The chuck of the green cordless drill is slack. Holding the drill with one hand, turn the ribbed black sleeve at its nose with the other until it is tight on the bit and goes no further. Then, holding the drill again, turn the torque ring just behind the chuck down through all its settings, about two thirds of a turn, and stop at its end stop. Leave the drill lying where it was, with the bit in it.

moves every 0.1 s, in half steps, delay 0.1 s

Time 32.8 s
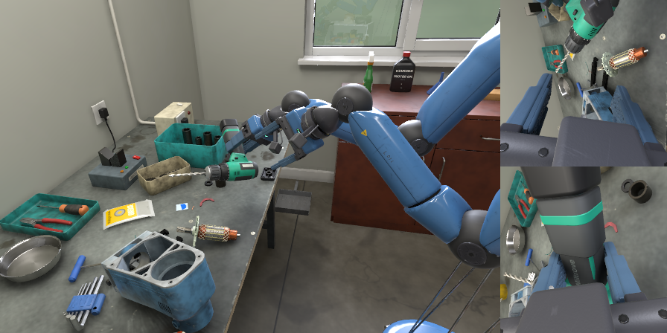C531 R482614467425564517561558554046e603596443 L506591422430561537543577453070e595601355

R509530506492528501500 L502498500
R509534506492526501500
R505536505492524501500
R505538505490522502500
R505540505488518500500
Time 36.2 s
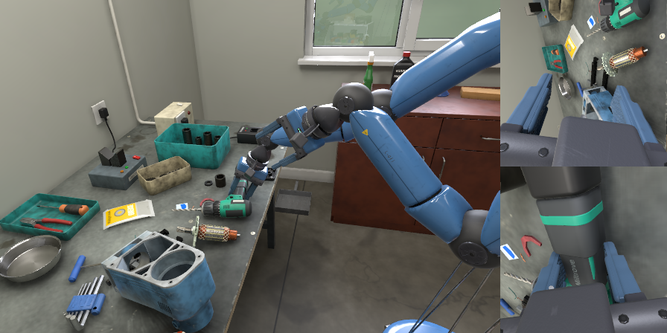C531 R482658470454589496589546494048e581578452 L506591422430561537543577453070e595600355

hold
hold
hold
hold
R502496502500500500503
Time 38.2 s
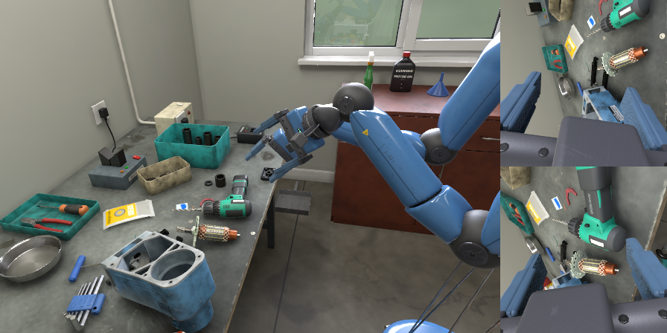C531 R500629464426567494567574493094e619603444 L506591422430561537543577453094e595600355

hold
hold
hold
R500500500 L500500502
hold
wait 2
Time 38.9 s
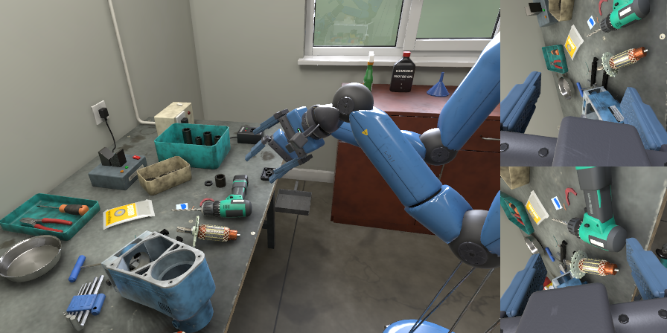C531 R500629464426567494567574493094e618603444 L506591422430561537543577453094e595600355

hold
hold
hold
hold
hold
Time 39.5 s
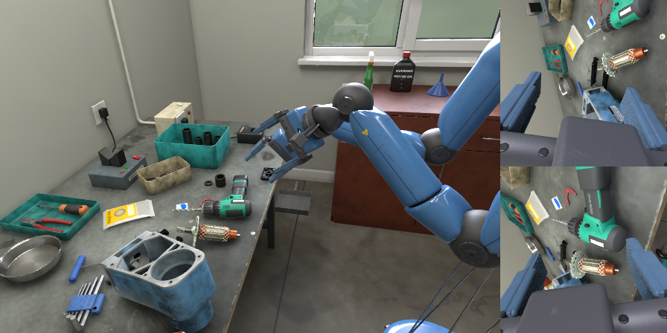C531 R500629464426567494567574493094e618603444 L506591422430561537543577453094e595600355

done
